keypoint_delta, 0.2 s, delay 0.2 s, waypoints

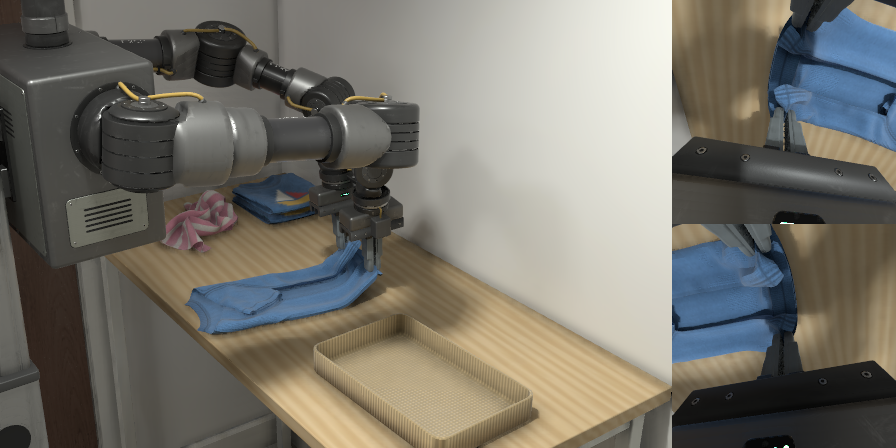R 67 799 1613, 3 100 8, 89 -7 46, 4. L 14 799 1709, 9 100 -3, -89 7 -45, 4. Base. Camera 867, 0 41 91, 100 0 0

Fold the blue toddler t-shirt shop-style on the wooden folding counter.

R478465492501500498493501494 L480465491491500497499501501 B500500500
